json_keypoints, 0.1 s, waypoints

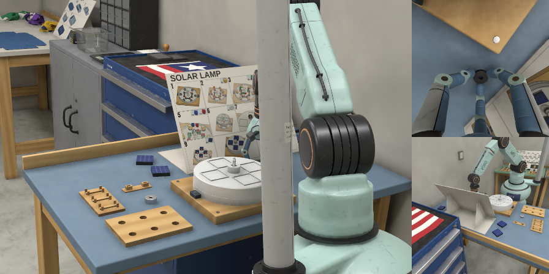R 435 -271 15, 0 1 -100, 99 -11 0, 27, tips 0 -21 148, 19 11 147, -19 11 147. Base. Camera -664 842 655, 73 -60 -34, -62 -78 4
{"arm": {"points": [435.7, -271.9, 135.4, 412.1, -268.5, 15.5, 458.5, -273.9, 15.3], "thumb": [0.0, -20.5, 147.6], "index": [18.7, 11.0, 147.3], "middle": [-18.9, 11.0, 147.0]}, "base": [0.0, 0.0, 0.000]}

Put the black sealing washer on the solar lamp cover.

{"arm": {"points": [436.3, -272.0, 133.6, 421.2, -269.6, 13.6, 451.5, -273.1, 13.6], "thumb": [0.0, -16.6, 144.5], "index": [12.7, 7.0, 144.3], "middle": [-12.9, 8.0, 144.0]}, "base": [0.6, 0.2, 0.001]}
